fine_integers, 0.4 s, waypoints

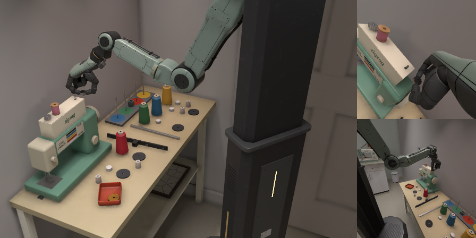R 558 389 286, 0 0 -100, 56 83 0, 9, tips 23 37 128, 24 76 130, 8 54 76, -13 51 67. Base. Camera -918 764 1102, 74 -41 -54, -48 -88 0
55808,38922,28629,9134,30015,50,871,2280,3687,12813,2400,7562,13012,795,5374,7611,-1342,5124,6731,0,0,0

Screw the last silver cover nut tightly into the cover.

55362,39760,31738,7084,30574,-15,0,2346,4484,12473,2550,6710,12631,795,5329,7632,-1339,5105,6764,1,0,-1
